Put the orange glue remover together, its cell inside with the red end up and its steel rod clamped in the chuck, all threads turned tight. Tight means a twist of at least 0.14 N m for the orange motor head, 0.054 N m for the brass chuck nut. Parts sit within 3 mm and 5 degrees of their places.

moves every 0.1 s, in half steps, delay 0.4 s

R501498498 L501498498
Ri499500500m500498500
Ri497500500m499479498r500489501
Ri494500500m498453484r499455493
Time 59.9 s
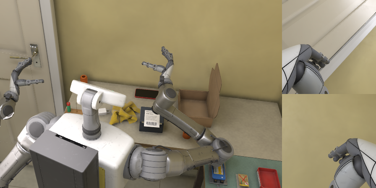C540 R528715576435487574575479562104t509490633i525612635m507613635r489613631e602779489 L390735564581486556557537427104t509510633i525388635m507387635r489387631e355819464

R500498496i493500499m500442458r499437468
Rm501459454r500447443
Rm502483467r500476450
Rr501495477
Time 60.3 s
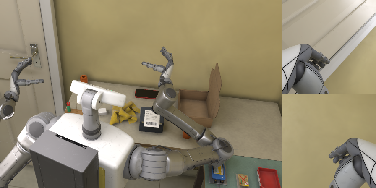C540 R528715576435487575575479562099t509490633i523612635m506599634r489606632e602779489 L390735565581486556557537427104t509510633i525388635m507387635r489387631e355819464

Rm500499493r502499493
Rm500500495r501500497
hold
Rm500500499 Lr499511501
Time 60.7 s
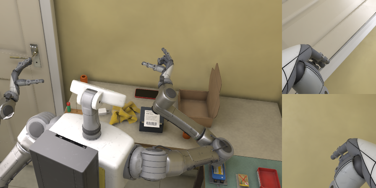C540 R528715576435487575575479562074t509490633i517612634m507547585r488543575e602779489 L390735565581486556557537427104t509510633i525388635m507387635r489387631e355819464

Lr499545493
Li501500500r500563468
Lr501553444
Lr502524450
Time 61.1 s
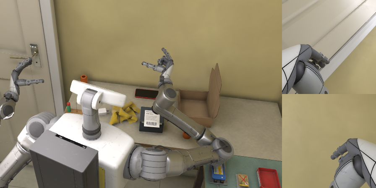C540 R528715576435487575575479562074t509490633i517612634m507547580r489543572e602779489 L390735565581486556557537427104t509510633i525388635m507387635r488389632e355819464

Lr501505473
Lr500500492
Lr500500497
B498502502
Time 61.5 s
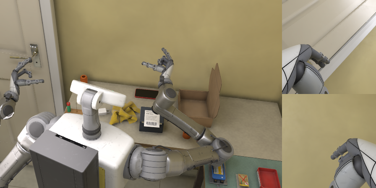C540 R528715576435487575575479562074t509490633i517612634m506547580r489543572e602779489 L390735565581486556557537427104t509510633i526388635m507387635r489457580e355819464

B491508509
B480517519
B470525529
B461532537
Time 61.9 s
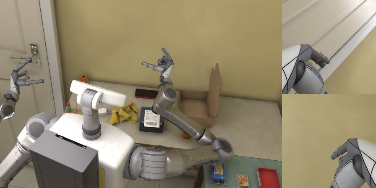C540 R528715576435487575575479562074t509490633i517612634m506547580r489543572e602779489 L390735565581486556557537427104t509510633i526388635m507387635r489457572e355819464

B455536543
B451540547
B450540548
B450540547
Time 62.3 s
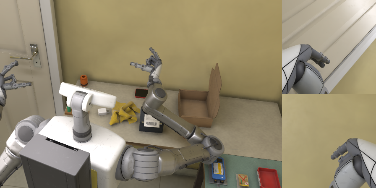C540 R505715574429487569570479568074t509490633i517612634m506547580r489543572e585779493 L368735552577486563563537431104t509510633i526388635m507387635r489457571e341819449

B454537544
B460533539
B469526531
B478518521
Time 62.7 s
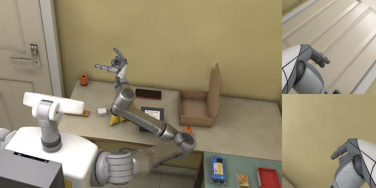C540 R463715567420487559560479577074t509490633i517612634m506547580r489543572e555779497 L330735526567486573572536441104t509510633i526388635m507387635r489457571e318819420

B488510511
hold
hold
hold
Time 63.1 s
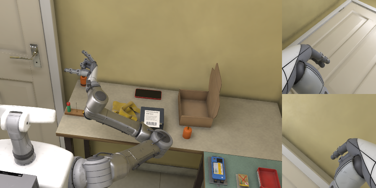C540 R437715559415487552553479582074t509490633i517612634m506547580r489543572e536779498 L309735506561486578577537447104t509510633i526388635m507387635r489457571e307819402

hold
hold
hold
hold
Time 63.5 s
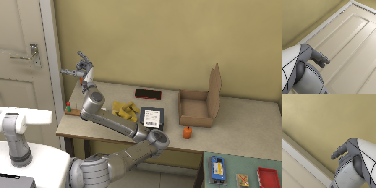C540 R435716558415487551552479583074t509490633i517612634m506547580r489543572e532779497 L307735504560486579577537448104t509510633i526388635m507387635r489457571e304819398

hold
hold
L505498504501502498500
L509498513502508496500
L517500525503512495500
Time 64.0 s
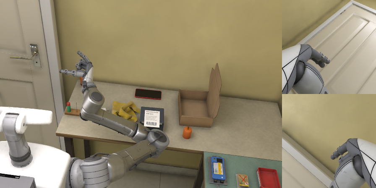C540 R434715558415487551552479583074t509490633i517612634m506547580r489543572e532779498 L307735504560486579577537448104t509510633i526388635m507387635r489457571e305819398

L523500537503516493500e481508542
L531500547504520491500e475508554
L542500557503526488500e472508566
L554498565503530488500e468506578
L567496570502534490500e467502591
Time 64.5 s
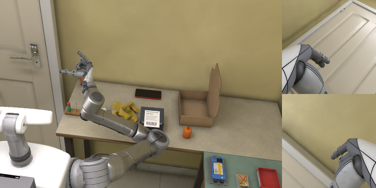C540 R434715558415487551552479583074t509490633i517612634m506547580r489543572e532779498 L309735508564483575575535444104t509510633i526388635m507387635r489457571e302820404

L582496575500536491500e465498599
L596498579497538492500e464490607
R502498496 L609500579496540494500e465482614
L621502576495540497500e465474618
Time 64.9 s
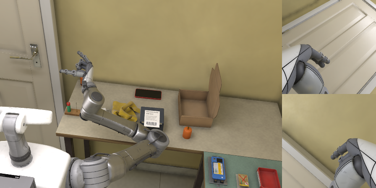C540 R434715558415487551552479583074t509490633i517612634m506547580r489543572e532779498 L319735520576475560565531431104t509510633i526388635m507387635r489457571e296822420

L632506572492540503500e466462621
L640512565490540507500e468452622
L644520555490538513500e471442619
L645530549487534518500e473430615
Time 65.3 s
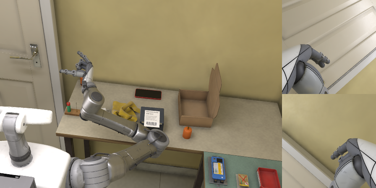C540 R434715558415487551552479583074t509490633i517612634m506547580r489543572e532779498 L337734534587471540547527416104t509510633i526388635m507387635r489457571e291821438

L637542541485528522500e476420610
L625556536486524525500e478414600
L610566533487520529500e480408592
L590574530488516532500e482402582
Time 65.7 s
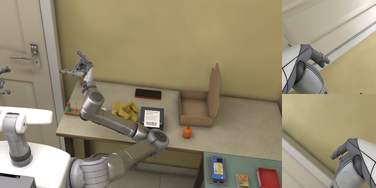C540 R434715558415487551552479583074t509490633i517612634m506547580r489543572e532779498 L367737547596476514520523405104t509510633i526388635m507387635r489457571e286812463

L567582531489510534500e482400569
L544586534489504534500e484398559
L522586534490500535500e486396549
L501582536493498534500e486406535
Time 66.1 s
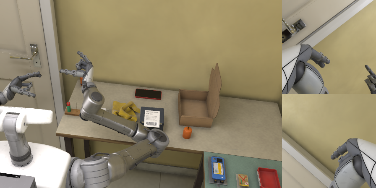C540 R434715558415487551552479583074t509490633i517612634m506547580r489543572e532779498 L394749555600493497498516401104t509510633i526388635m507387635r489457571e283796485

L482576538494494532500e489408528
L467568538495492531500e491416520
L456558537496490527500e490426511
L450550536497490525500e496436509
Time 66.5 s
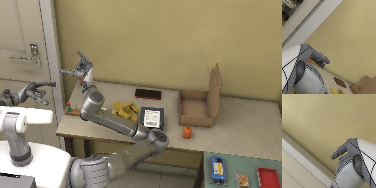C540 R434715558415487551552479583074t509490633i517612634m506547580r489543572e532779498 L404768562599515492491506401104t509510633i526388635m507387635r489457571e280777497

L447542533499490522500e496444505
L450534528498490519500e495452502
L454524523500490515500e498462504
L462518515499492511500e497472501
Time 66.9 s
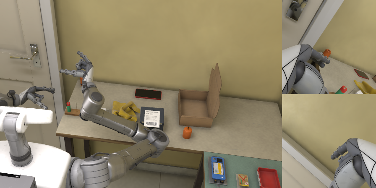C540 R434715558415487551552479583074t509490633i517612634m506547580r489543572e532779498 L397785571593536496496501400104t509510633i526388635m507387635r489457571e277757501

L473512510500494509500e499482502
L484506506e500492504
Le498496504
hold
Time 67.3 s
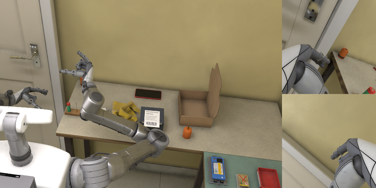C540 R434715558415487551552479583074t509490633i517612634m506547580r489543572e532779498 L388792577589546502502500400104t509510633i526388635m507387635r489457571e276749501

hold
L502498496
hold
R498500499499500497500
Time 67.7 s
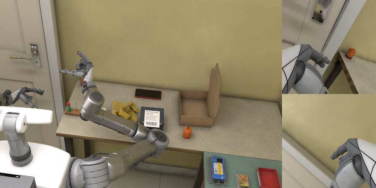C540 R434715558415487551552479583074t509490633i517612634m506547580r489543572e532779498 L383794579587550504505500400104t509510633i526388635m507387635r489457571e276746500

R491508505498500490500
R480520515498502479500e493490510
R468532522496502465500e487486518
R456544528494500451500e484474526
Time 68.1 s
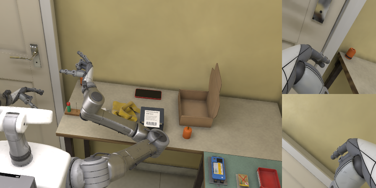C540 R434715558415487551552479583074t509490633i517612634m506547580r489543572e532779498 L383794579587550504504500400104t509510633i526388635m507387635r489457571e276746500

R447560533494498438500e484460530
R445572534494496427500e480452533
R446582532496492419500e480442535
R453590529495488410500e475440535 L503498497
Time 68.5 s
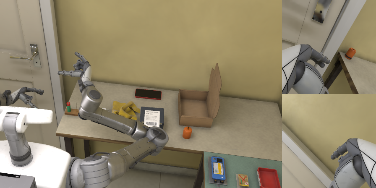C540 R429721562414505551548471583074t509490633i517612634m506547580r489543572e530775501 L383794579587550504504500400104t509510633i526388635m507387635r489457571e276747500

R464594525496482403500e473434534
R475594517495476401500e471426533
R490590513494474403500e473426529
R503580508494470407500e470430526
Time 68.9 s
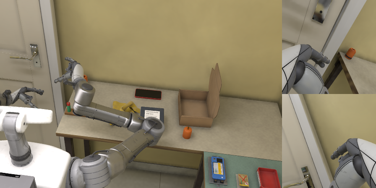C540 R418739569427550547524454586074t509490633i517612634m506547580r489543572e525764509 L383794579587550504504500400104t509510633i526388635m507387635r489457571e276747500

R514570504494468413500
R522558501492468421500
R525544498492470432500
R525530498491474443500e473464510
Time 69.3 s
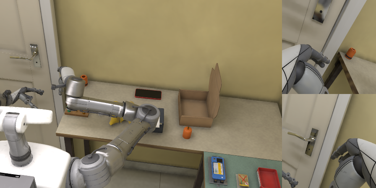C540 R414759573464586537483455588074t509490633i517612634m506547580r489543572e521753513 L383794579587550504504500400104t509510633i526388635m507387635r489457571e276747500

R523520497491480456500
R519512498495486469500
R512504497497490483500
R505500498499496493500
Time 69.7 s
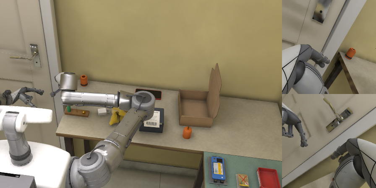C540 R420772574510595529444481581074t509490633i517612634m506547580r489543572e516739517 L383794579587550504504500400104t509510633i526388635m507387635r489457571e276746500

R503498499
hold
hold
hold
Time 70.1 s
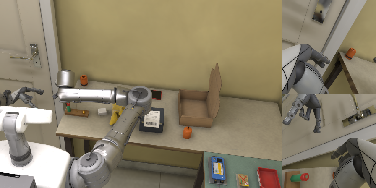C540 R424776573530591527432500573074t509490633i517612634m506547580r489543572e513734518 L383794579587550504504500400104t509510633i526388635m507387635r489457571e276746500

hold
R503496495
hold
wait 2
R499504497t501504501i500492502
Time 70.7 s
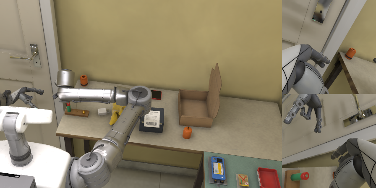C540 R424776574530591527432500574074t509490633i517612634m506547580r489543572e513734518 L383794579587550504504500400104t509510633i526388635m507387635r489457571e276747500

R496510494t501507501i499489502
R495514491t502510500i500487501
R493516490t502510500i500489500
R493520490t502510500i500490500
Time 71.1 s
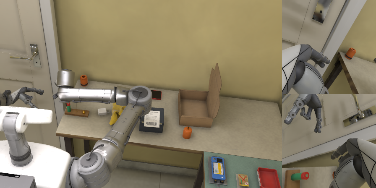C540 R424776573530591528432500574072t509491633i517611634m506547580r489543572e513734518 L383794579587550504504500400104t509510633i526388635m507387635r489457571e276747500

R495524491t502510500i500490500
R496526494t502510500i500489500
R498526495t502511500i500489500
R499522497t502511500i500489500
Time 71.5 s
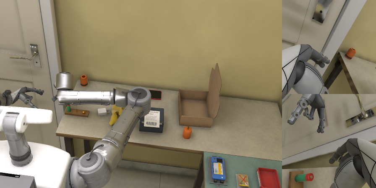C540 R423779572530591528432500574053t511502634i517596636m506547580r489543572e512736518 L383794579587550504504500400104t509510633i526388635m507387635r489457571e276747500

R501522498t502510500i500489500
R503518499t501508500i499494500
R503514497t501507500i499495499
R502512496t499500500i500495499
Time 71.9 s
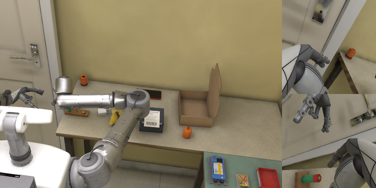C540 R422785571530591528432500574031t513517634i517581636m506547580r489543572e511741519 L383794579587550504504500400104t509510633i526388635m507387635r489457571e276746500

R501510498t501513497i503481495m500500498r500501497
R501506498t500501500i500499500m501500500r500500499
R501504498t500502500m500500501
Rt500505499i500498500m500500499r500500499
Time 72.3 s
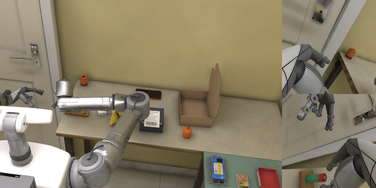C540 R422789571530591527432500574019t514525634i516573635m507547580r489543572e511744519 L383794579587550504504500400104t509510633i526388635m507387635r489457571e276746500

Rt500511497i501490497m500500496r500500497
Rt500499501i500504501m500500501r500500501
Rt499498501i499504501m500500502
Rt499502500i500498500m499500500r500500501
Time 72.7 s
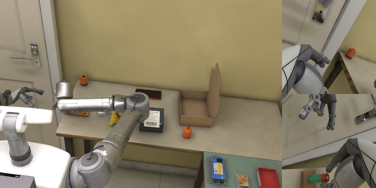C540 R422790571530591528432500574012t515529633i517569635m507547580r489543570e511745519 L383794579587550504504500400104t509510633i526388635m507387635r489457571e276746500

Rt500511498i501488497m500500496r500500497
Rt500499501i500502501m500500501r500500501
Rt499499501i499503501
Rt500506499i501496499m500500501r500500501
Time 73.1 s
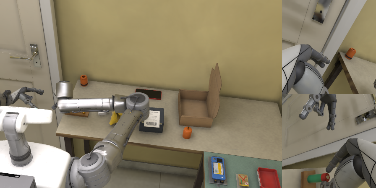C540 R422790571530591528432500574010t515531633i517568635m507547580r489543571e511745519 L383794579587550504504500400104t509510633i526388635m507387635r489457571e276746500

Rt501515496i502486496m500500496r500500497
Rt501516495i502484495m500500496
Rt501515495m500500497r500500497
Rt501515495m500500497r500500497
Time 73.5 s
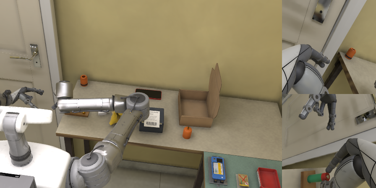C540 R422790571530591528432500574007t516533634i517567635m507547580r489543571e511745519 L383794579587550504504500400104t509510633i526388635m507387635r489457571e276747500

Rt501515495m500500497r500500497
Rt501514496m500500497r500500497
Rt501514496m500500497r500501497
Rt501514496m500500497r500501497
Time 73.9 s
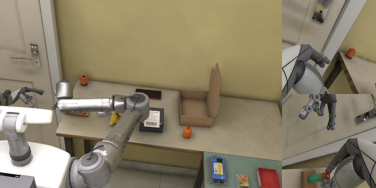C540 R422790571530591528432500574004t516536633i517565635m507547575r489543567e511745519 L383794579587550504504500400104t509510633i526388635m507387635r489457571e276747500

Rt501515495m500500497
R501496498t501515495m500500497r500501498
R501488498t501515495m500501498
R502476496t501514496m500501498r500501499
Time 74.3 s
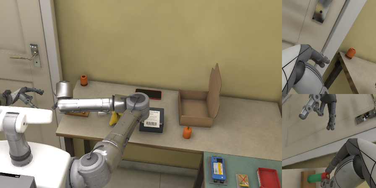C540 R422790571530591528432500574004t516536634i517564635m507547571r489544563e511745519 L383794579587550504504500400104t509510633i526388635m507387635r489457571e276746500

R502460496t501514496r500502499
R503446499t501514496
R503430508t501515495
R506424520t501515495
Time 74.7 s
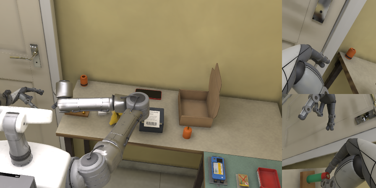C540 R422788571530591527432500574005t516536634i517565635m507548568r489545561e511743519 L383794579587550504504500400104t509510633i526388635m507387635r489457571e276747500

R512440550500498500500t501514495
R519462577500496500500t501514496i503485495
R523484594500496500500t501514496e487494505
R523494599502496501500t501514496e481496507
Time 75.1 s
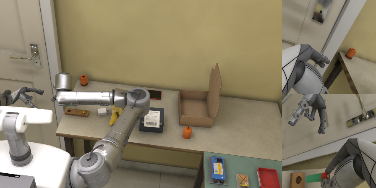C540 R422777573530591528432500574005t516536634i517565635m507548568r489547560e511738519 L383794579587550504504500400104t509510633i526388635m507387635r489457571e276747500

R524498601502496501500t501515495
R524500601502494501500t501515495
R523502599t501515495
R525502599504496500500t501515495
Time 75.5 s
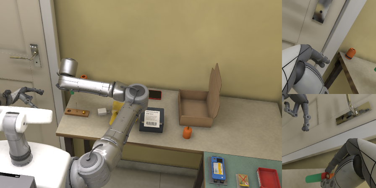C540 R426770592530592527430501572005t516535634i518564635m507548568r489547560e508732520 L383794579587550504504500400104t509510633i526388635m507387635r489457571e276746500

R523500594504496500500t501515495
R521500584502496501500t501514496
R517500572502496501500t501514496
R513500557t501514495
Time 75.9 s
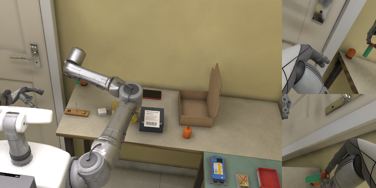C540 R430771611529592528428501570005t516536634i518564635m507548568r489547560e503733522 L383794579587550504504500400104t509510633i526388635m507387635r489457571e276746500

R508506535t501515495
R504514515t501515495
Rt501515496
R503504499t501515496
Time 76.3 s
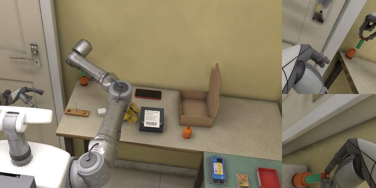C540 R434771628527592529426501568005t516535634i518564635m507548568r489547560e491734525 L383794579587550504504500400104t509510633i526388635m507387635r489457571e276746500

Rt501515496
Rt501515495
Rt501515495
R501500494502498501500
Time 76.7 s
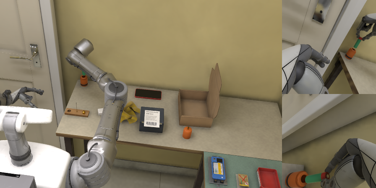C540 R435773632528591530426500568005t516535634i518564635m507548568r489547560e487735526 L383794579587550504504500400104t509510633i526388635m507387635r489457571e276746500

R502500490505498503500
R502502490505500503500
R502502490505500503500e512502497
R502504490505500504500
R502502490505500504500
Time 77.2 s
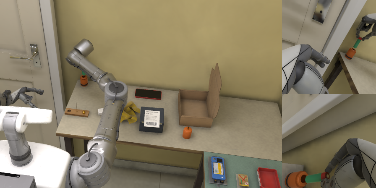C540 R435773632527591530426500567005t516536634i518564635m507548568r489547560e487736526 L383794579587550504504500400104t509510633i526388635m507387635r489457571e276746500

R501508494
R502512496
R502516496
R502518496
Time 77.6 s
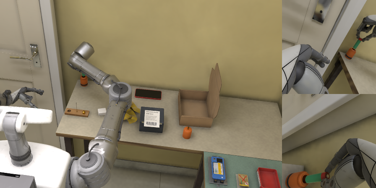C540 R435774630525591534426496567005t516536634i518564635m507548568r489547560e492736525 L383794579587550504504500400104t509510633i526388635m507387635r489457571e276746500

R502526496
R502532496
R503534499
R501532498
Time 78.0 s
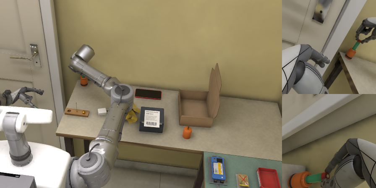C540 R435777630524590535426494567005t516536634i518564635m507548568r489547560e494739525 L383794579587550504504500400104t509510633i526388635m507387635r489457571e276746500

R502526496
R502518496
R502508496
hold
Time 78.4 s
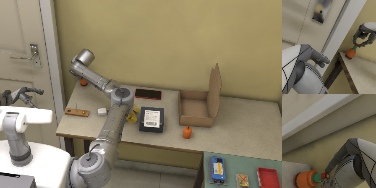C540 R435784630524591535426494567005t516536634i518564635m507548568r489547560e494744525 L383794579587550504504500400104t509510633i526388635m507387635r489457571e276746500

hold
hold
Rt501507498i500493498 Lt501495501i500504501m500503500
Rt500499500i500499500 Lt501491501i500508501m500507500
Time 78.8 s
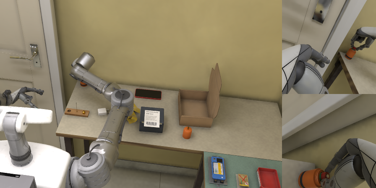C540 R435788630524591535426494567005t516536634i518564635m507548568r489547560e494745525 L383794579587550504504500400104t509510633i526388635m507387635r489457571e276746500

Ri500501500 Lt502489500i500510500m500510500
Lt502490500i500510500m500511500
Rt500500499i500501500 Lt500501500i500502500m500501500
Rt500499500i500501500 Lt500489501i500505501m500507500r500500499
Rt499495500i500505500m500500501 Lt500498500i500500499m500502500r500500501
